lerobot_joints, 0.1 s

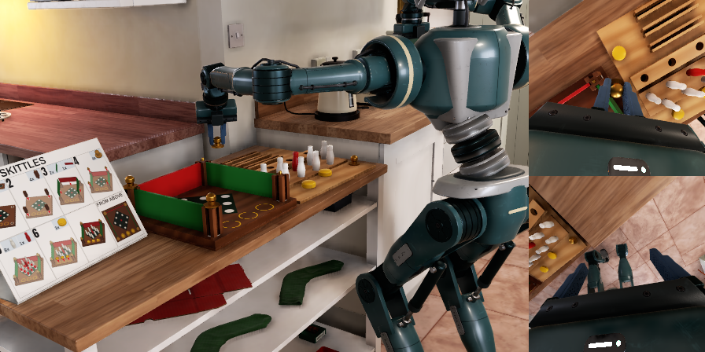R joints 120 41 -93 108 -63 98 -111, 389 -150 1048, 0 0 -100, 0 -100 0, 110. L joints 69 95 -71 96 -82 66 -19, 421 526 885, 36 -12 -93, -32 -95 0, 21. Torso joints 307. Base. Camera -1144 1167 1295, 85 -43 -30, -46 -89 -4
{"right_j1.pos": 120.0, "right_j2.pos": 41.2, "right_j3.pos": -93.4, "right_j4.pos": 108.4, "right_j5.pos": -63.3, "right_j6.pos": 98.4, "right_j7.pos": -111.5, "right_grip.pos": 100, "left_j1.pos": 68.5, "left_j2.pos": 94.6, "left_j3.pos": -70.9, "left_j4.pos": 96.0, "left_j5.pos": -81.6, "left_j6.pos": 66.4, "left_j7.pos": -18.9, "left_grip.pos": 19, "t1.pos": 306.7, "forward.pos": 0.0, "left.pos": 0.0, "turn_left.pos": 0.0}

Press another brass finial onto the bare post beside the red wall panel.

{"right_j1.pos": 120.0, "right_j2.pos": 41.2, "right_j3.pos": -93.4, "right_j4.pos": 108.3, "right_j5.pos": -63.3, "right_j6.pos": 98.4, "right_j7.pos": -111.5, "right_grip.pos": 100, "left_j1.pos": 68.3, "left_j2.pos": 93.8, "left_j3.pos": -70.9, "left_j4.pos": 93.4, "left_j5.pos": -81.1, "left_j6.pos": 66.6, "left_j7.pos": -20.9, "left_grip.pos": 11, "t1.pos": 306.7, "forward.pos": 0.0, "left.pos": 0.0, "turn_left.pos": 0.0}
